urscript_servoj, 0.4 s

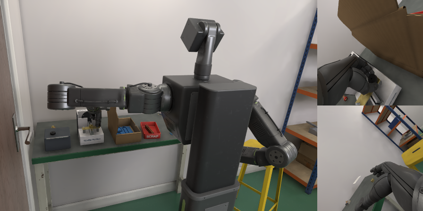R joints -56 16 -7 128 63 43 35, 288 -262 90, 96 28 6, 28 -96 4, 81, tips 13 -10 103, 18 89 104, 3 90 105, -11 90 102, -24 88 86. L joints 95 79 -115 114 65 -37 28, 482 327 101, 0 1 -100, -95 32 0, 21, tips 13 -22 105, 20 -56 105, 5 -55 105, -8 -34 55, -18 -33 50. Torso joints 719. Base. Camera -691 529 653, 85 -40 -34, -40 -91 8
servoj([-0.9827, 0.2724, -0.1232, 2.2298, 1.1072, 0.7560, 0.6081]) # right
rq_move(0) # right
set_thumb([0.013, -0.010, 0.103]) # right
set_index([0.018, 0.089, 0.104]) # right
set_middle([0.003, 0.090, 0.105]) # right
set_ring([-0.011, 0.090, 0.102]) # right
set_little([-0.024, 0.088, 0.086]) # right
servoj([1.6656, 1.3788, -2.0129, 1.9893, 1.1393, -0.6488, 0.4820]) # left
rq_move(189) # left
set_thumb([0.013, -0.022, 0.105]) # left
set_index([0.020, -0.056, 0.105]) # left
set_middle([0.005, -0.055, 0.105]) # left
set_ring([-0.008, -0.034, 0.055]) # left
set_little([-0.018, -0.033, 0.050]) # left
set_torso([0.719])
set_base([0.000, 0.000, 0.0000])

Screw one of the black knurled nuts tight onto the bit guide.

servoj([1.5724, 1.2711, -1.8933, 1.6512, 2.1301, -0.8437, -1.0726]) # left
rq_move(250) # left
set_thumb([0.016, -0.050, 0.093]) # left
set_index([0.018, -0.041, 0.100]) # left
set_middle([0.005, -0.042, 0.099]) # left
set_ring([-0.008, -0.034, 0.053]) # left
set_little([-0.018, -0.033, 0.048]) # left
set_base([0.000, 0.000, 0.0001])
